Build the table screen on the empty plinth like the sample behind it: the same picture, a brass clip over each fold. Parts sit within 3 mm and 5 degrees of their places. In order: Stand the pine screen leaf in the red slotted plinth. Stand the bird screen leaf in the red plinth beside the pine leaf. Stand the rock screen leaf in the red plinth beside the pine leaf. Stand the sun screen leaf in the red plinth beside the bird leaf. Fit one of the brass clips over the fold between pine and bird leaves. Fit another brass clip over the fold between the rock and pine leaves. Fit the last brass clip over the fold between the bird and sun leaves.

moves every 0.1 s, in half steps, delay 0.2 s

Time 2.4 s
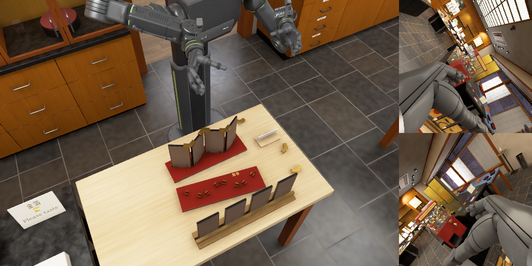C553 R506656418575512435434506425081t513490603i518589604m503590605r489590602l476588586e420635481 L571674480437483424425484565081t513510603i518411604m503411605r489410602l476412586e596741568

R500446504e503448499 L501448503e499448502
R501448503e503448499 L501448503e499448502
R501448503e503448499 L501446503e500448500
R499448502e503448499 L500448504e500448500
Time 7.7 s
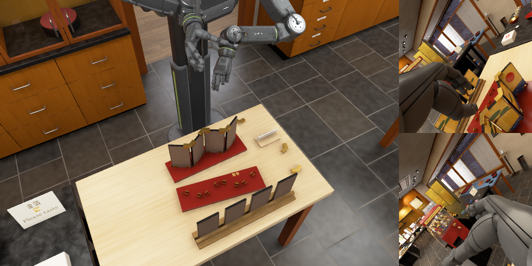C553 R506634418575512435434506425081t513490603i518589604m503590605r489590602l476588586e420611480 L512720472489594467527535590024t513479604i520442605m505443605r492466555l482467550e592701537

hold
hold
hold
B500494497
B501483492
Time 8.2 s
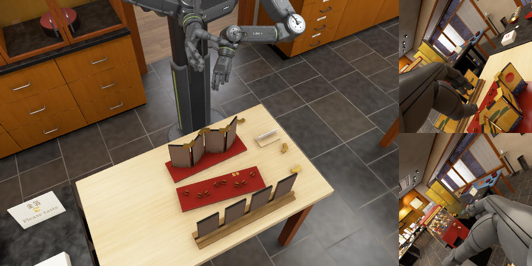C553 R506634418575512435434506425081t513490603i518589604m503590605r489590602l476588586e420611480 L512720472489594467527535590024t513479604i520442605m505443605r492466555l482467550e592701537

B501470487
B501461482
B502454479
B502450477
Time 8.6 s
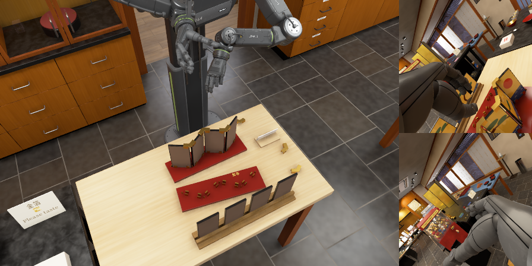C553 R497633413573512433432505427081t513490603i518589604m503590605r489590602l476588586e412611478 L503720468488594467529535589024t513479604i520442605m505443605r492466555l482467550e585702531

L501498503 B501449477
B501452478
B502457481
B501466485
